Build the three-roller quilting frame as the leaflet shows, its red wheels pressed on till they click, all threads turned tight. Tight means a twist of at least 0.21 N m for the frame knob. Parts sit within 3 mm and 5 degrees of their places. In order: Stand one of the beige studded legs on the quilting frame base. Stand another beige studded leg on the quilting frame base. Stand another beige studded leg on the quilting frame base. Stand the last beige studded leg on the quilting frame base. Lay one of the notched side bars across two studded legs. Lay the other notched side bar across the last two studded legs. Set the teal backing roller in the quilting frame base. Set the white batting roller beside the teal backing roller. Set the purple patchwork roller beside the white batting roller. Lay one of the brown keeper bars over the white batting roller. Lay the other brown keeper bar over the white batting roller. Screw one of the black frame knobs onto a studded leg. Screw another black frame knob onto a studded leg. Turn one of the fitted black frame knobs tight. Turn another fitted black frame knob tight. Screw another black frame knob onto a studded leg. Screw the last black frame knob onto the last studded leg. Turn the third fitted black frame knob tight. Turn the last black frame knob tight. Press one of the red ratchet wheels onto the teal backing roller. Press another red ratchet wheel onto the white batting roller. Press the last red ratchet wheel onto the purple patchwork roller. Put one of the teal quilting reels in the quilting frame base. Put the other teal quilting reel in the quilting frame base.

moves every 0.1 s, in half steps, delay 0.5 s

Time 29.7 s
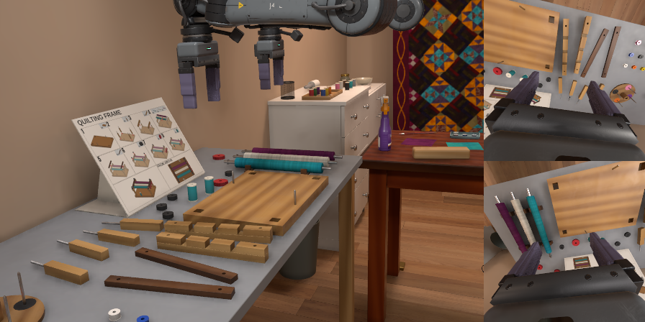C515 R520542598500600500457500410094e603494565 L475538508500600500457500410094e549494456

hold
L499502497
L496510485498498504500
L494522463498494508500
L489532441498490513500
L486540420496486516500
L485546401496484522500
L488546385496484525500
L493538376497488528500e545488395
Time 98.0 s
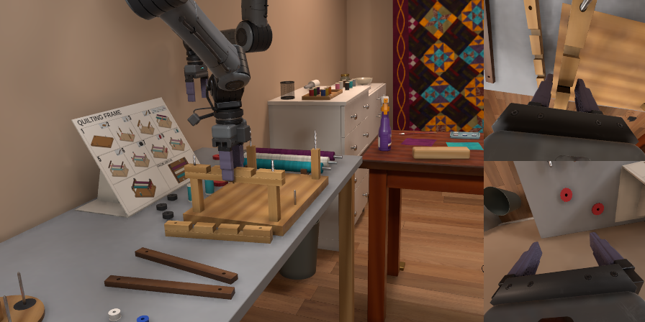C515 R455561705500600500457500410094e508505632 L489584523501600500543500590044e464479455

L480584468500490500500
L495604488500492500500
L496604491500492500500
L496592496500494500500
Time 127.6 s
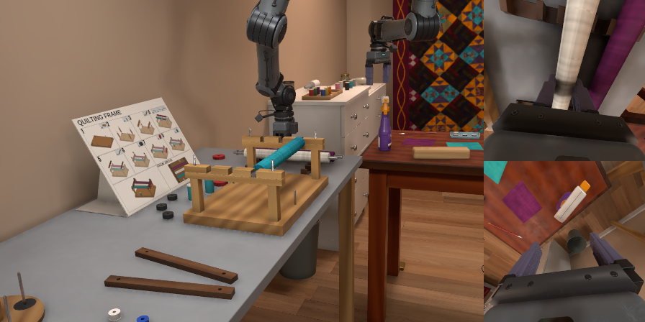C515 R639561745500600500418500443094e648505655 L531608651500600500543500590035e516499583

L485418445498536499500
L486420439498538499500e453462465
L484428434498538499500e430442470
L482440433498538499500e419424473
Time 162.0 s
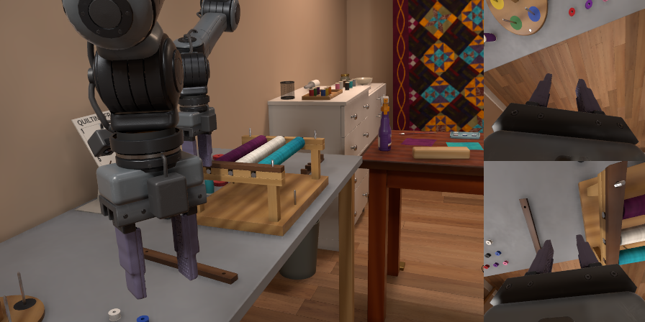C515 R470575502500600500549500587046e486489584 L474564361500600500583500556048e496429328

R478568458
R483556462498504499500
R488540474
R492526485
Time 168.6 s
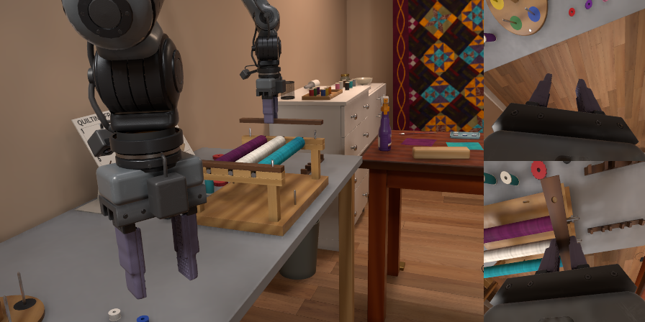C515 R518569602500600500543500590023e483434619 L474564361500600500583500556048e496429328

hold
hold
hold
R503502499500498500500
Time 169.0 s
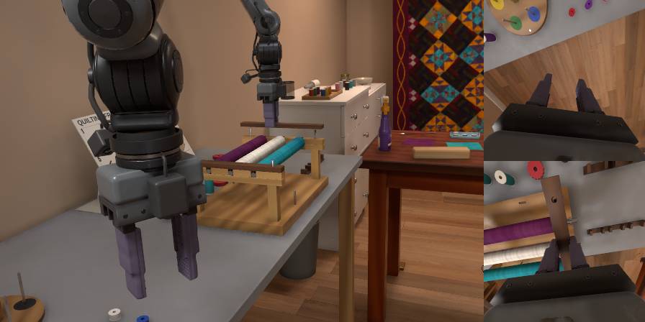C515 R518571603500600500544500590023e484437619 L474564361500600500583500556048e496429328

R503504499
R503506499
R500510500
R498512499
R500510500
R500510500
R500510500
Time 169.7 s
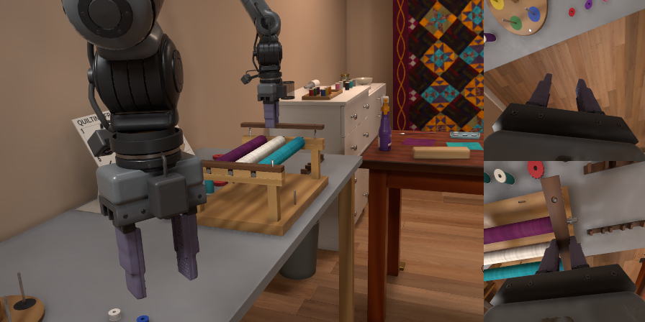C515 R519572603500600500543500590023e484437619 L474564361500600500583500556048e496429328

R500512500
R500512500
R500510500
R500510500
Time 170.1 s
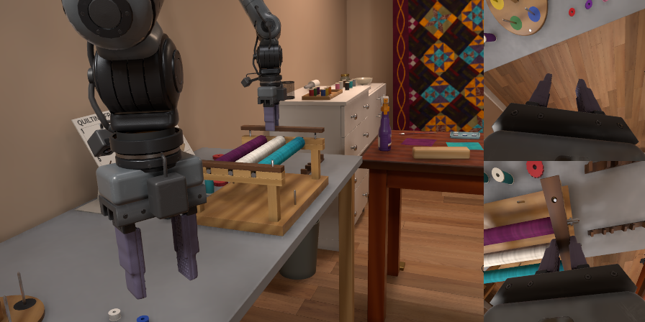C515 R519574603500600500543500590023e485439618 L473564361500600500583500556048e496429328

R498510499
R498510499
R500508500
hold
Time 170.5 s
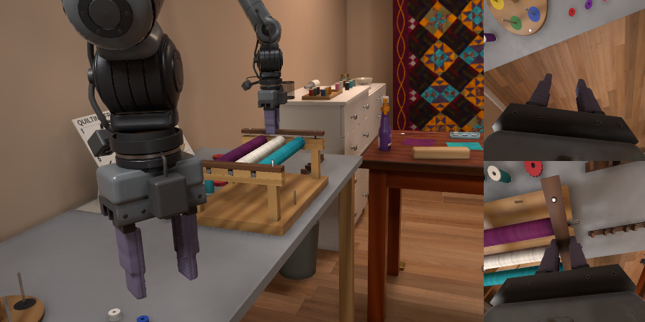C515 R519577603500600500543500590023e485441618 L474564361500600500583500556048e496429328

hold
R500500500
hold
hold
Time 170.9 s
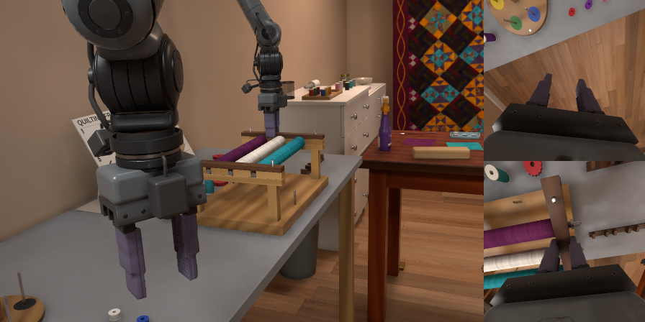C515 R519579603500600500543500590023e486443617 L474564361500600500583500556048e496429328

hold
R500500500500500500511
hold
hold
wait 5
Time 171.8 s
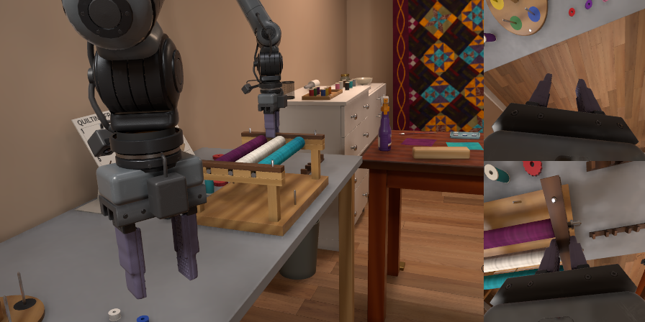C515 R519579603500600500543500590023e486443617 L474564361500600500583500556048e496429328

R500480500500500500512
R496458503
R479446519
R460446531
R438458543
R428472551
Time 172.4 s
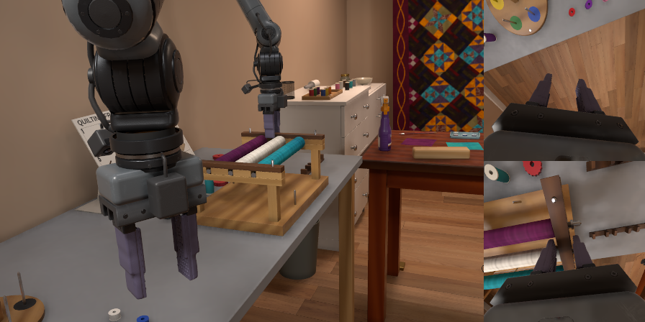C515 R519579603500600500543500590034e486443617 L474564361500600500583500556048e496429328

R423482556
R422488557
R423504556
R430526550
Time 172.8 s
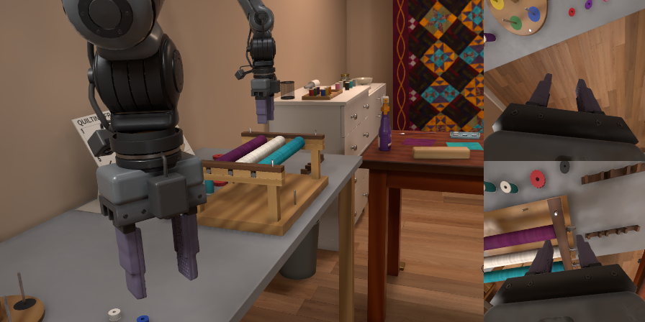C515 R513567608500600501543499590046e481432620 L474564361500600500583500557048e496429328

R446556538
R462580526
R478592513
R487594509500498500500
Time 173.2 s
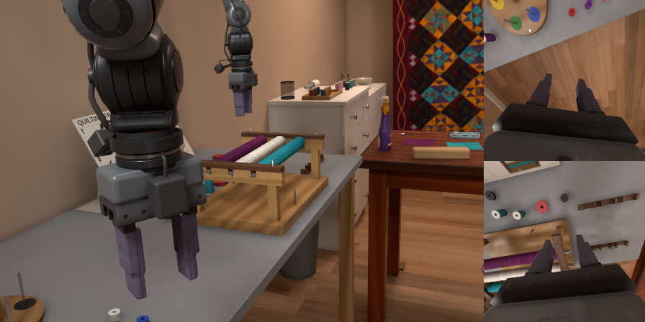C515 R496564621500600500543500590046e476422620 L474564361500600500583500557048e496429328

R492594507
R494592504
R495582502
R497566501
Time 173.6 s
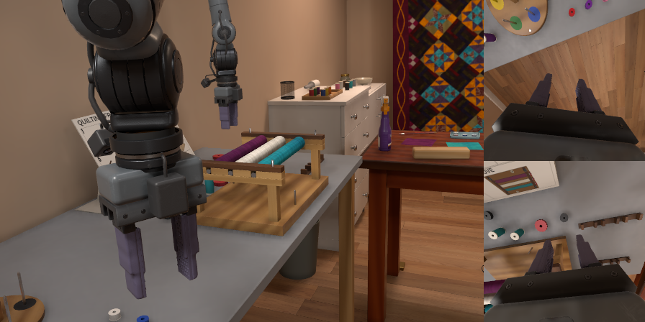C515 R485578629500600500543500590046e477431620 L474564361500600500583500556048e496429328

R498548504
R499530502
R500514500
R499504502
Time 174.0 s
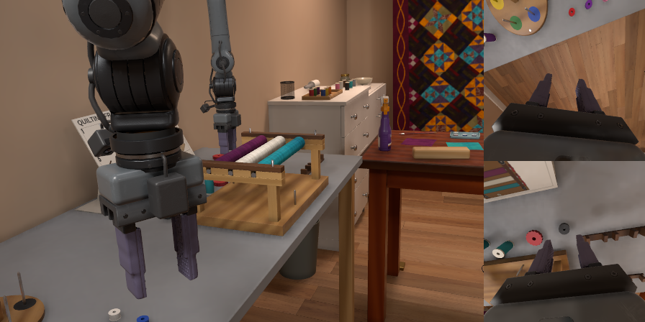C515 R483599630500600499542501591046e481452614 L474564361500600500583500556048e496429328

hold
hold
R501518498
R501536498
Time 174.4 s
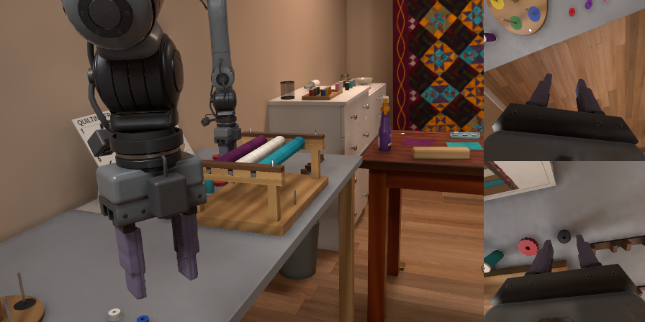C515 R483608630500600500542500591046e482465608 L474564361500600500583500556048e496429328

R502538496
R500528500
R499516502
hold
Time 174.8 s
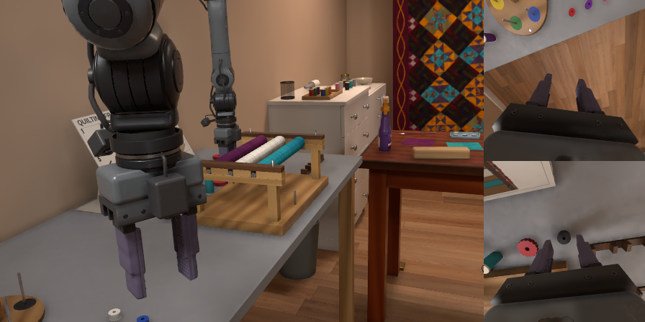C515 R483609631500600500542500591046e482466607 L474565361500600500583500557048e496429328

hold
hold
R500500500500500500460
R500500500500500500460
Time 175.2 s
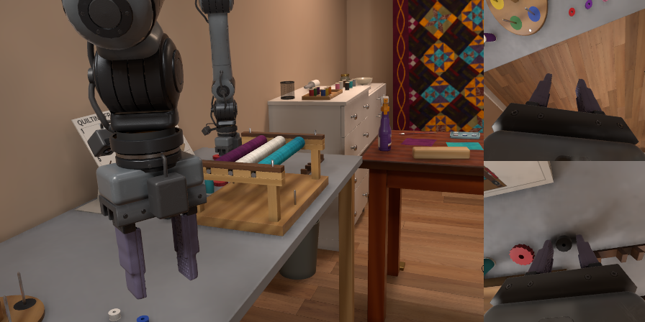C515 R483616630500600500542500591046e483475601 L474564361500600500583500556048e496429328

R500500500500500500460
hold
R500500500500500500470
hold
hold
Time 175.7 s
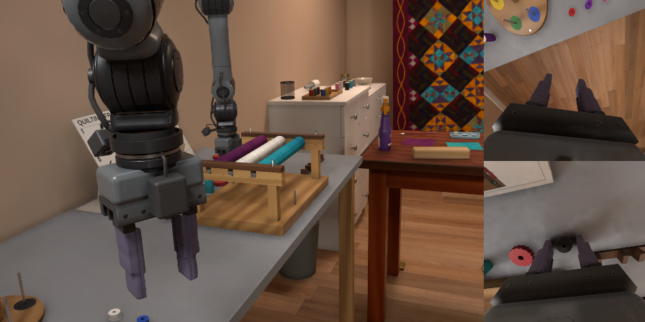C515 R483616630500600500542500591046e483476600 L474564361500600500583500557048e496429328

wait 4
R500478500
R498454495
R489434486
R481426466
R476422454
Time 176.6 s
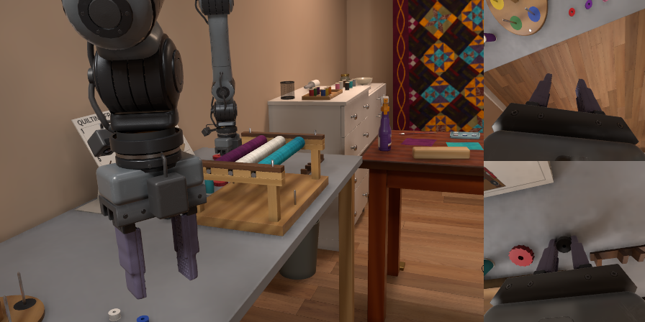C515 R483616630500600500542500591028e483476600 L474564361500600500583500556048e496429328

R473422451
R474422449
R475424447
R474424449
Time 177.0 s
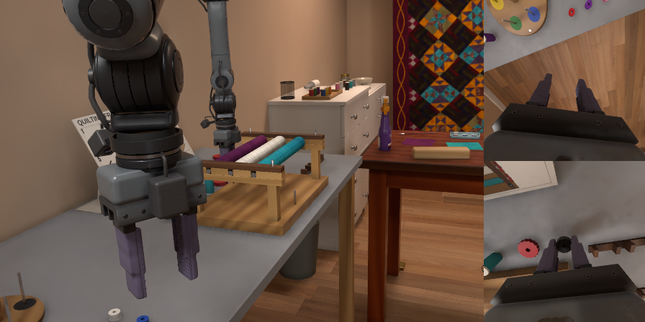C515 R482607629500600501542500591028e482464608 L474565361500600500583500556048e496429328

R474424449
R474424449
R473426451
R477434457
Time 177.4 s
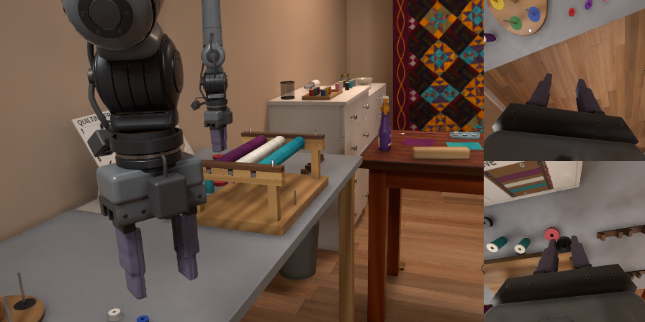C515 R476590618500600500542500591028e478444617 L474565361500600500583500557048e496429328

R479446465
R486462475
R490476484
R497490492
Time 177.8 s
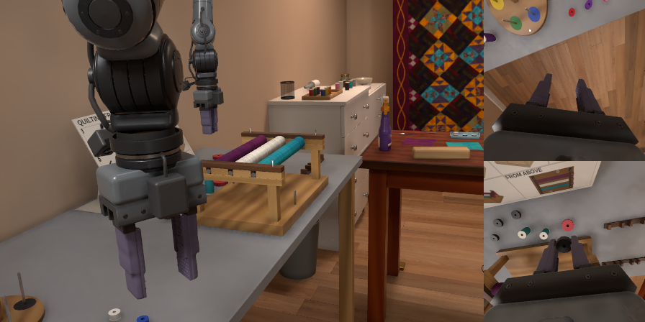C515 R470572607500600500542500591028e475428620 L474564361500600500583500556048e496429328

R499498497
hold
hold
hold
